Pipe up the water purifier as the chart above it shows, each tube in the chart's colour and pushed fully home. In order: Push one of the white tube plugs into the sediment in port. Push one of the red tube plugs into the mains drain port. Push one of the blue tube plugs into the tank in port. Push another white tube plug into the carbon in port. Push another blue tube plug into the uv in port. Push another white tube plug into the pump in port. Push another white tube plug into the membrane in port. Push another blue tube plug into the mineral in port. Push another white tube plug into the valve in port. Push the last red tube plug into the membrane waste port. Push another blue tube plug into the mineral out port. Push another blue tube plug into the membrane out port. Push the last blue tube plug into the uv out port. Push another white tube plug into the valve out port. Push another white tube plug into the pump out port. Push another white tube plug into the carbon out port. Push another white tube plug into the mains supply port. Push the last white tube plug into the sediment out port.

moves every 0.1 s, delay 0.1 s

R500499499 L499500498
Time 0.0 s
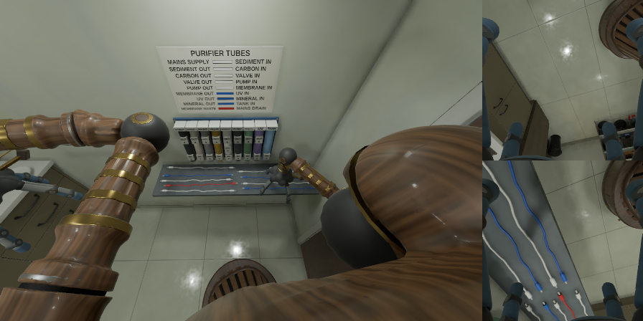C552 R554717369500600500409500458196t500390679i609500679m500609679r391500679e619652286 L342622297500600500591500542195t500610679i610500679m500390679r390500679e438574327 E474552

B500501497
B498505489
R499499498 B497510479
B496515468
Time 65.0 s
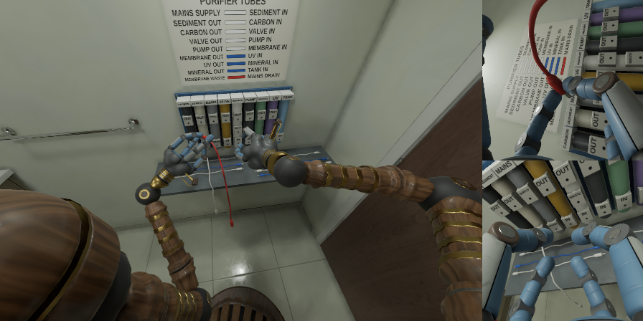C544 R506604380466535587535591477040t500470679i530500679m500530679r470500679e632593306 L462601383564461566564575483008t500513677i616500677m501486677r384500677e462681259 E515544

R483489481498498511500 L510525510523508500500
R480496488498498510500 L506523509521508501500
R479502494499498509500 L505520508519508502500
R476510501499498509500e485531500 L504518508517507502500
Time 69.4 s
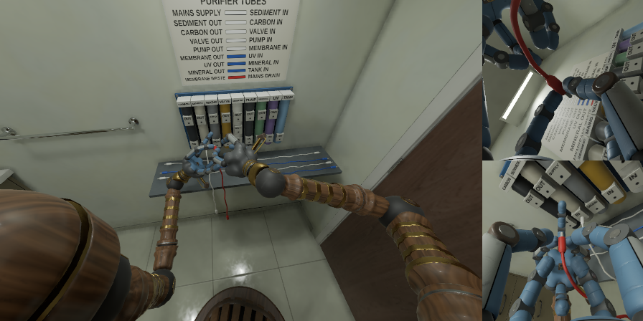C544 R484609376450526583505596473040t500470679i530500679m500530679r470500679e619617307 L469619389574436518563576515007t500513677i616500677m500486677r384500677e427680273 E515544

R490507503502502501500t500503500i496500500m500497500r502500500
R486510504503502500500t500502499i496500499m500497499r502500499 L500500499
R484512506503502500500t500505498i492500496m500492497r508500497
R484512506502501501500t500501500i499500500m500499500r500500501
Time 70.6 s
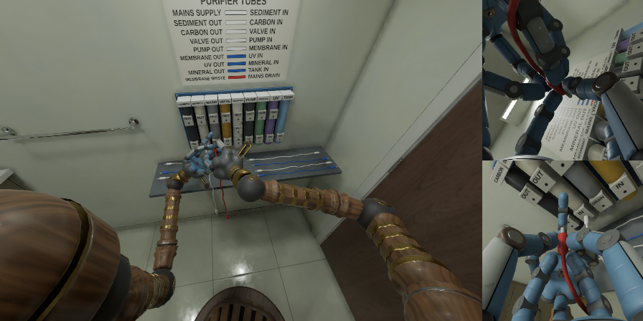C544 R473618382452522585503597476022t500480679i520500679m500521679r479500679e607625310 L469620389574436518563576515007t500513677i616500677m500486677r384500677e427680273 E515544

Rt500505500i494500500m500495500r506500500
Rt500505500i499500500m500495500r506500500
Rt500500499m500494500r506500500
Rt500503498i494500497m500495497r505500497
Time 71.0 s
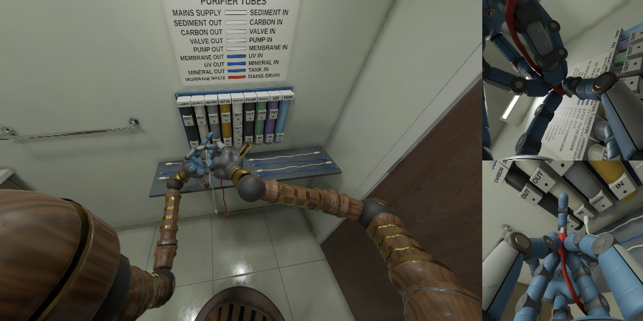C544 R473618382452522585503597476012t500484680i516500680m500516680r484500680e607625310 L469620389574436518563576515007t500513677i616500677m500486677r384500677e427680273 E515544

Rt500507497i488500495m500491495r509500495
Rt500510496i485500493m499488493r512501493
Lt501482488m499522486
hold
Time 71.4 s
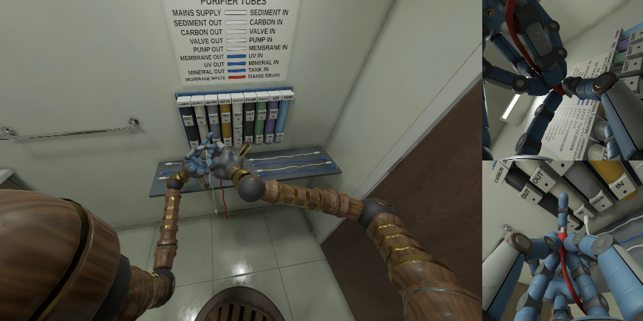C544 R473618382452522585503597476009t500486679i515501680m500514679r486500679e607625310 L469620389574436518563577515007t500513677i616500677m500486677r384500677e427680273 E515544

R500499499
hold
hold
Rt500513492i479499487m500480488r519500488 Lt500491494m499512493
Rt500520488i470499480m500471481r528500481 Lt500500501m500501500
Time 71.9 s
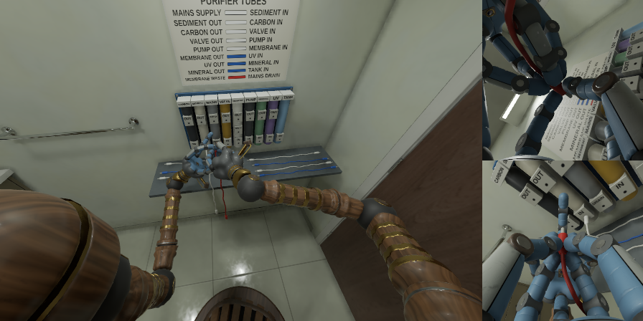C544 R473618382452522585503597477009t500486679i515501680m500514679r486500679e607625310 L469620389574436518563576515008t500513677i616500677m500486677r384500677e427680273 E515544

Rt500520487i469499479m500470479r529500479 Lt500501500m500499500
Rt500518489i472499482m500473482r526500482 Lt500501500m500499500
Rt500520487i469499479m500471479r529500480 Lt500502499m500498499
Rt500515491i476499485m500478485r522500486 Lt500502499m500498499
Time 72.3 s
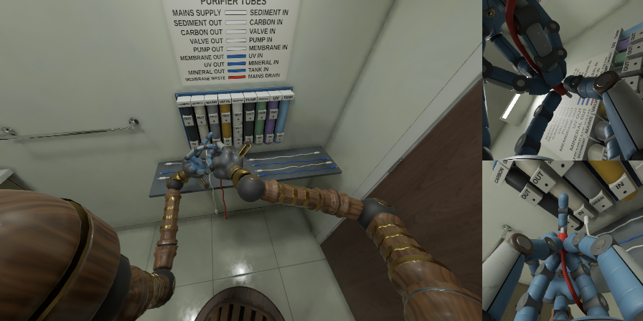C544 R473618382452522585503597477008t500487678i514501679m500514679r487500679e607625310 L469620389574436518563576515012t500515678i616500677m500484678r384500677e427680273 E515544

Rt500514492i477499486m500479487r521500487 Lt500504499m500496499
Lt500502500m500497500
Lt500502501i509500496m500498501r491500496
Lt500502501i519500490m500498502r483500491
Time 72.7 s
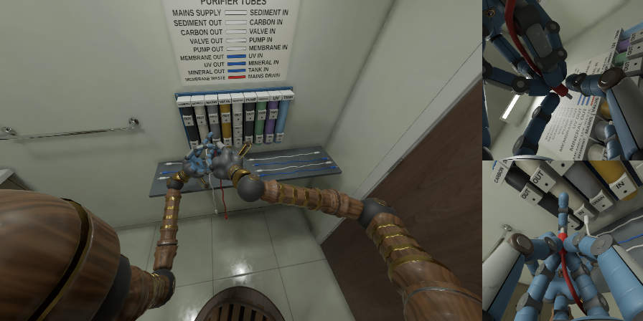C544 R473618382452522585503597476008t500487679i515501679m500514679r487500679e607625310 L469620389574436518563576515019t500519677i616500677m500481677r384500677e427680273 E515544

Lt500503501i522500486r481500489
Li518500487m500499501r485500490
L500499498i511500491r488500491
L498501498i507500494m500499500r490500492
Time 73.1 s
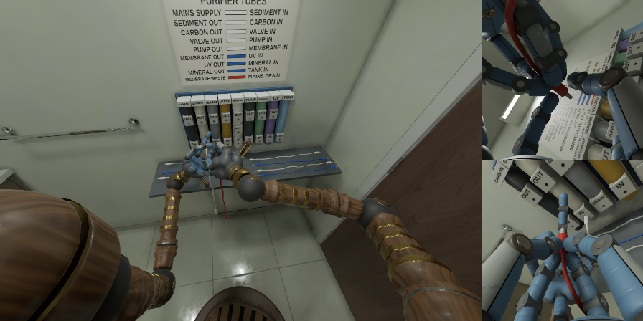C544 R473618382452522585503597477008t500487679i515501679m500514679r487500679e607625310 L469620389574436518563576515024t500522679i640500662m500479679r363500665e427680273 E515544

L493504497
L485508495i502500498r496500497
R501500500500500499500 L475509492499500501500
R500502502500500498500 L466509489497500503500i501500499
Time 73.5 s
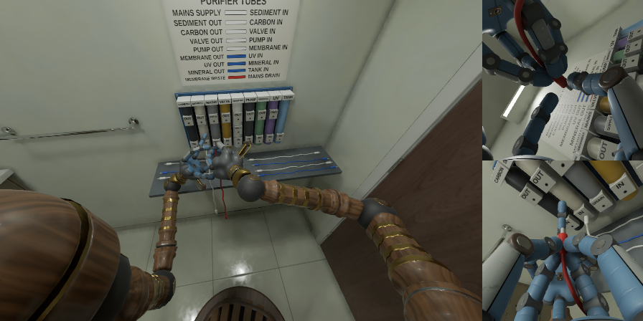C544 R473618382452522585504597476008t500487679i515501679m500514679r487500679e607625310 L464623388574436518563577515024t500522679i645500658m500478679r355500659e427681273 E515544

R499507506501500495500 L463507489493498506500
R499514512501501492500 L464505489488497511500
R498521519501501488500 L469504490483496516500e505502494
R496527524501501484500 L475505492479494519500e505501497
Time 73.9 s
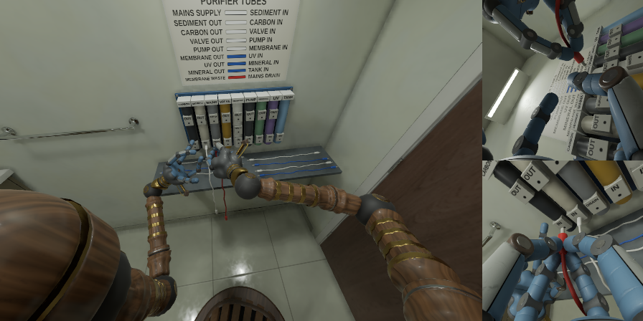C544 R472623387455526586513597477008t500487679i515501679m500514679r487500679e606622312 L448627384581450530552586505025t500522679i645500658m500478679r355500659e429681269 E515544

R496529527500502483500 L480505494477494521500
R497529527500502483500t500515491i475499485m500477486r522500486 L480504494477493521500
R496529526501502483500t500518489i471499481m500473482r526500482e477486515 L480504494477493521500
R496528527501502483500t500520488i469499479m500470480r529500480e475488514 L481504495476494521500
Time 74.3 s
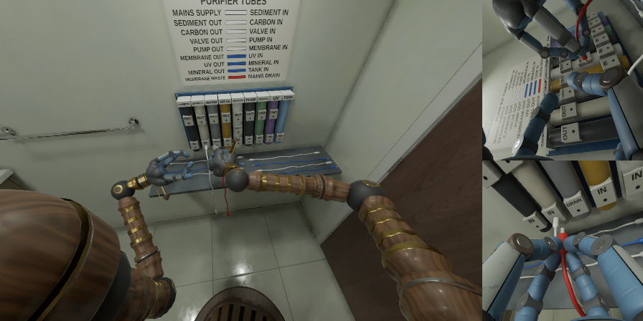C544 R471637400466535587537590478008t500487679i514501679m500514679r487500679e599613320 L438631382586491550524594476025t500522679i645500658m500478679r355500659e429681267 E515544

R496526527500501485500 L481504495476494522500
R496521528500501489500 L482504495476493522500e447484511
R496516526500501493500 L483504495476493522500e442478514
R497510523 L482504495475493522500e440473519
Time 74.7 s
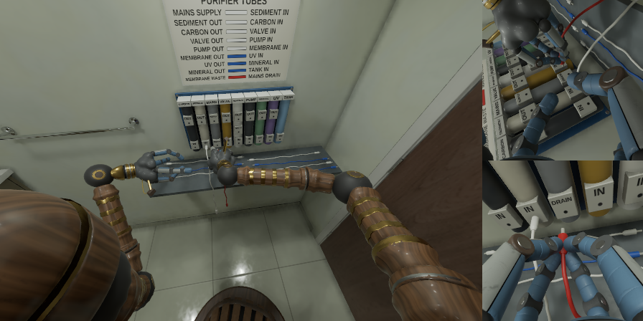C544 R469648413475541588554581477008t500487679i514501679m500514679r487500679e588609325 L429635381576539553498582443025t500522679i645500658m500478679r355500659e411677271 E515544

R499505518500500499500 L484504496476494521500e443468524
R499502511 L485504497478495519500e450467526
R500500505t500518489i471499481m500473482r526500482 L488503498483495516500e459469522
R500500501t500514492i477499486m500478487r521500487 L492501498488497511500e465473513
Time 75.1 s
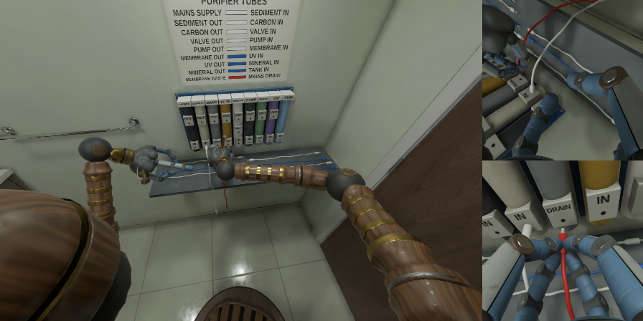C544 R468651420476542588556580477008t500487679i514501679m500514679r487500679e584607327 L421639379554575539483554418025t500522679i645500658m500478679r355500659e387664280 E515544

L496500498493498506500e474480506
Le488490502
Rm500478486 L500499498
L501499498500501500500
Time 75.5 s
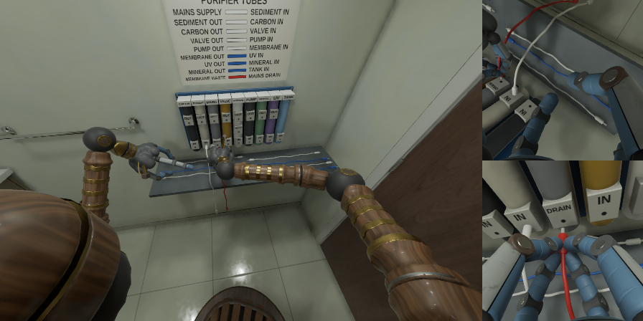C544 R468651421476542588555580477008t500487679i514501679m500514679r487500679e584607327 L419640379546583533481545413025t500522679i645500658m500478679r355500659e376655284 E515544

hold
R501499499
hold
hold
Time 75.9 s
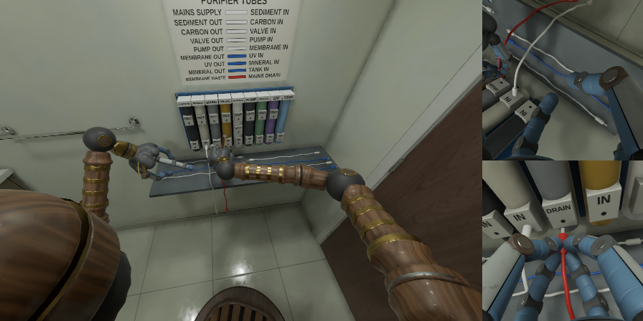C544 R468651421476542588555580477008t500487679i514501679m500514679r487500679e583607327 L419640379546583532481545413025t500522679i645500658m500478679r355500659e376655284 E515544

R500498500
hold
R501499499
hold
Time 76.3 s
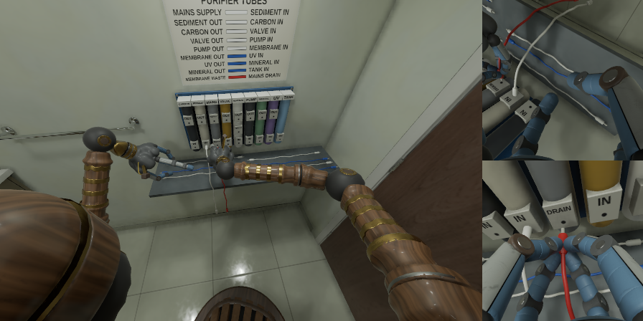C544 R468651421476542588555580477008t500487679i514501679m500514679r487500679e583607327 L419640379546583532481545413025t500522679i645500658m500478679r355500659e376655284 E515544

hold
hold
hold
R500498501
R500498504501501500500
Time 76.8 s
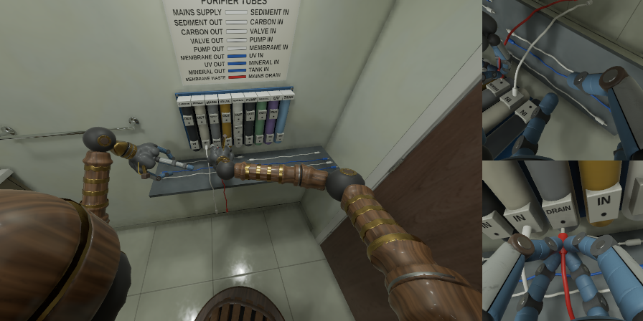C544 R468651421476542588555580477008t500487679i514501679m500514679r487500679e583607327 L419640379546583532481545413025t500522679i645500658m500478679r355500659e376655284 E515544

R500498507
R499498508
R499497506
R500498504
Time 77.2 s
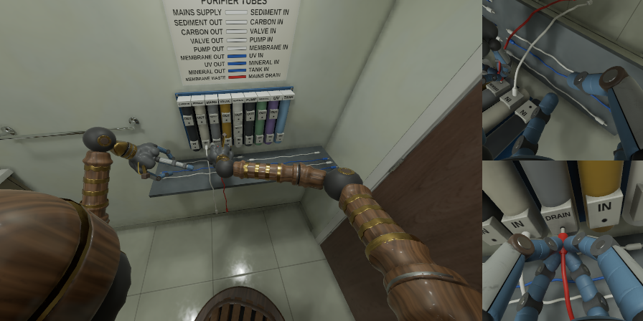C544 R468651424477541588555580477008t500487679i514501679m500514679r487500679e581607327 L419640379546583532481545413025t500522679i645500658m500478679r355500659e376655284 E515544

Rt500515491i476499485m500477485r523500486
Rt500517489i473499482m500474483r525500483
Rt500519488i470499480m500471481r528500481
Rt500520487i469499479m500470479r529500479
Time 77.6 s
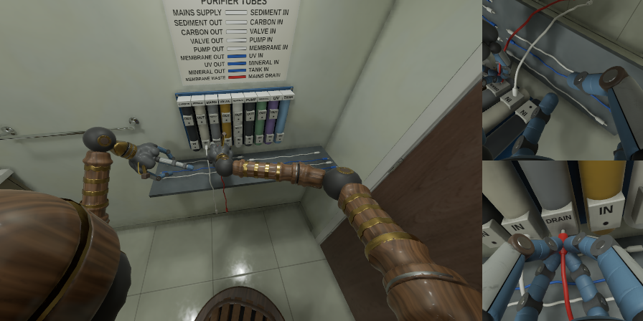C544 R467651425477541588555580477008t500487679i514501679m500514679r487500679e581607328 L419640379546583532481545413025t500522679i645500658m500478679r355500659e376655284 E515544

hold
R501499502r529500480
R500499506
R499499511
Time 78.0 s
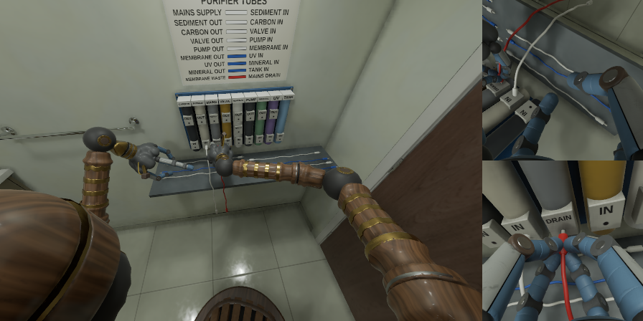C544 R467651425477541588555580477007t500487678i514502679m499514679r487500679e581607328 L419640379546583532481545413025t500522679i645500658m500478679r355500659e376655284 E515544

R499499514
R500498515
R500498518
R500499517
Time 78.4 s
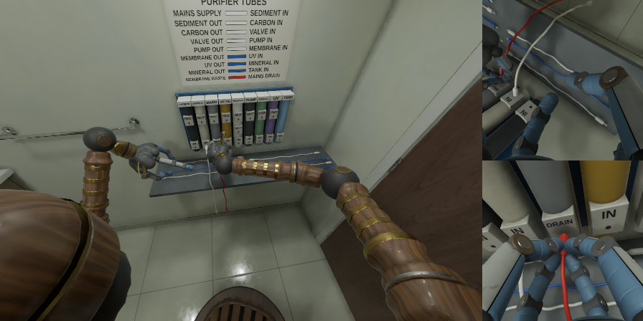C544 R467651429477541588555580477007t500489677i513504679m498515679r486501679e579606329 L419639380546583533481545413025t500522679i645500658m500478679r355500659e375655285 E515544

R500499511
R501499506
R502500500
R502499497
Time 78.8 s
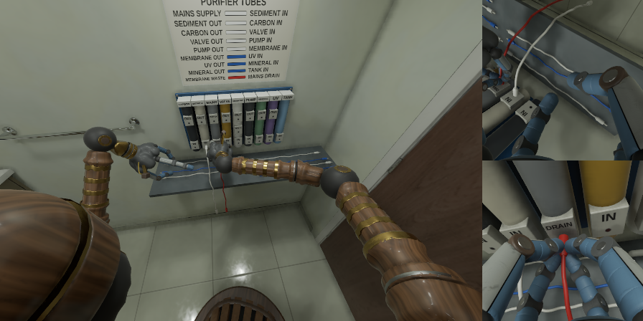C544 R467651429477542588555580477007t500489677i513504679m498516679r486501679e579606329 L418640380546583532481545413025t500522679i645500658m500478679r355500659e375655285 E515544

R502499497
hold
Rt500517489i472497481m502471481r528500481
Rt500513493i478497487m502477487r522500487
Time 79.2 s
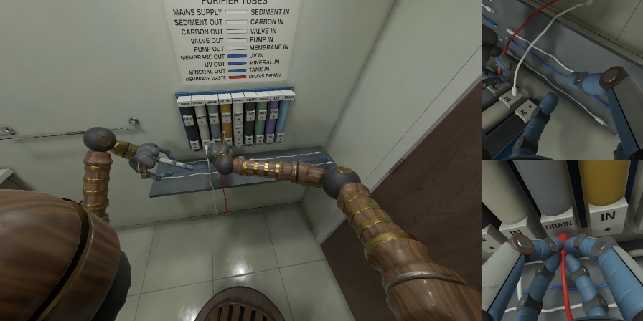C544 R467651428477541588555580477007t500488678i513503679m498515679r486500679e580606328 L419640379546583532481545413025t500522679i645500658m500478679r355500659e376655284 E515544

Rt500511493i480497487m502479487r520500487
Rt500502496i491497493m502491492r508500493
Rt500489500i508497498m502507498r492500498
Rt500484501i515498500m502515500r485501500
